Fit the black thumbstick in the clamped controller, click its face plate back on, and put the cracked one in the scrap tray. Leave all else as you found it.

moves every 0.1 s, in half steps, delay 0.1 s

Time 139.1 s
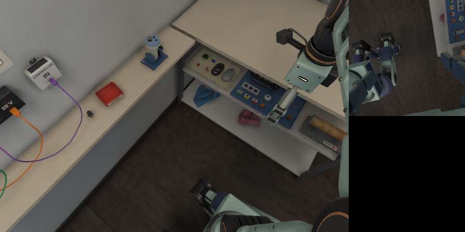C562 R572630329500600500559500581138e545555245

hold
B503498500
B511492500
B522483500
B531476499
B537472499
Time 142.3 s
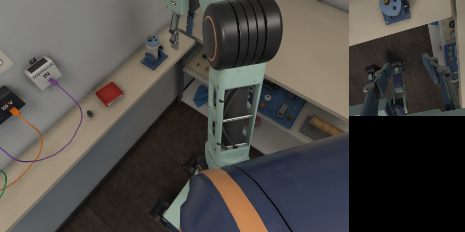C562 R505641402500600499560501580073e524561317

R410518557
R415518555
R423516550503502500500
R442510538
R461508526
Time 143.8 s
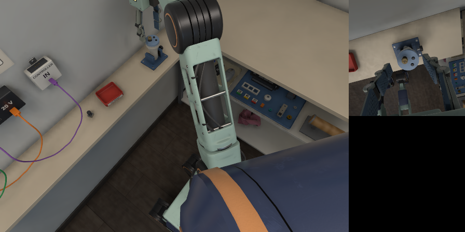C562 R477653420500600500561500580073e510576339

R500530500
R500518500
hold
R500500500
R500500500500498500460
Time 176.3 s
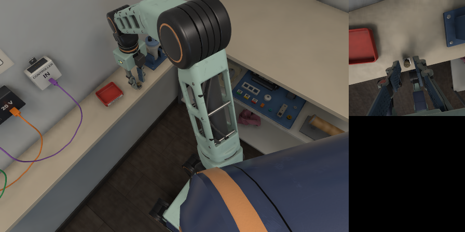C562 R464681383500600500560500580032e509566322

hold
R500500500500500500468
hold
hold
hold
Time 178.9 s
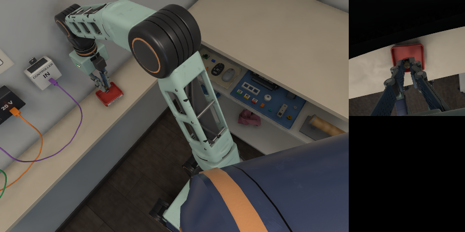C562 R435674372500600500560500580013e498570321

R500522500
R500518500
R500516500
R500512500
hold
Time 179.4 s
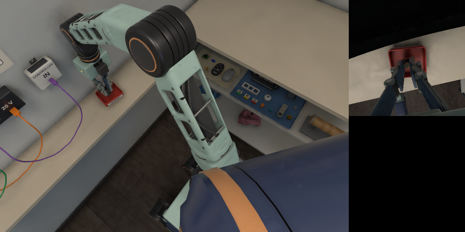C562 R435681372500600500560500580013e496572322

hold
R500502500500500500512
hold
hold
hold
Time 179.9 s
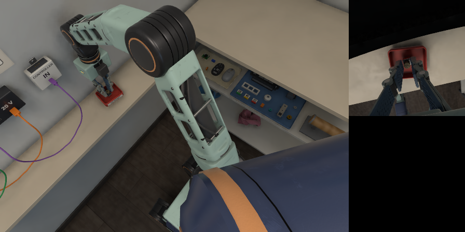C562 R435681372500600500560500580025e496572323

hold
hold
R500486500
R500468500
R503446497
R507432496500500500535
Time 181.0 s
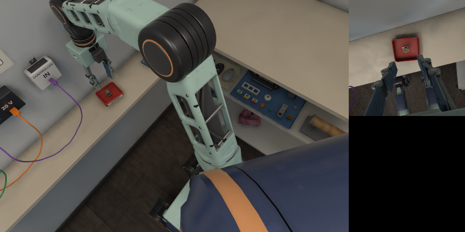C562 R439660370499600500560500580057e504565315

hold
hold
hold
hold
hold
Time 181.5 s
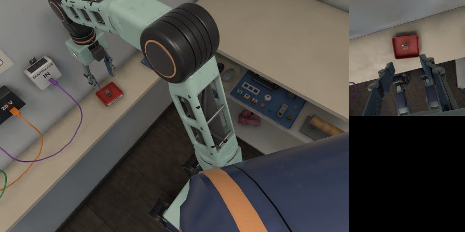C562 R439659369500600500560500580061e504565315

hold
hold
hold
hold
hold
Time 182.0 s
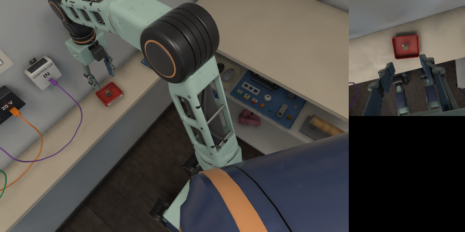C562 R439659369500600500560500580061e504565315

done
